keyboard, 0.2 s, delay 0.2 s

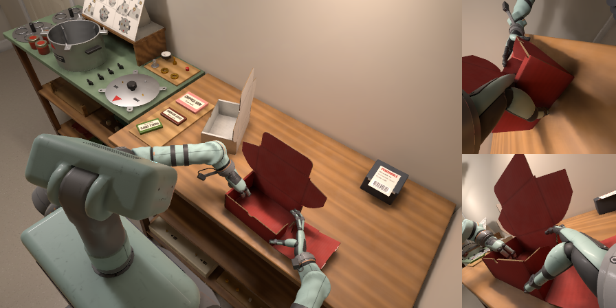R 185 945 533, -77 25 59, 57 -16 81, 81, tips 1 -5 103, 19 109 90, 14 118 86. L 69 990 693, 19 97 17, -75 3 66, 9, tips 10 -26 104, 17 -46 103, 3 -49 104. Base. Camera 1005, 3 75 67, 100 -4 0

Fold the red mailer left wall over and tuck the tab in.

R> d1 w1 L> r10 w1 x9 thumb 3 -18 -12 index -1 12 -6 middle 0 7 -3
